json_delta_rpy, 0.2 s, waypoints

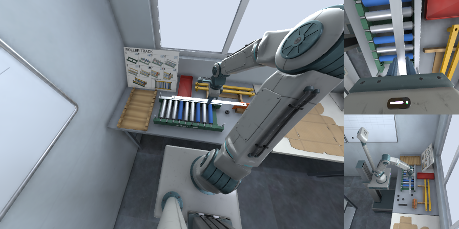R 480 -9 160, 0 -1 -100, 100 -1 0, 21. Base. Camera -9 160 732, 52 7 -85, 14 -99 0

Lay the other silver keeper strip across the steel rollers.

{"arm": {"position": {"x": -46.9, "y": 44.6, "z": 1.0}, "rotation": {"roll": 0.2, "pitch": 0.3, "yaw": 0.1}, "grip": 0.00}}
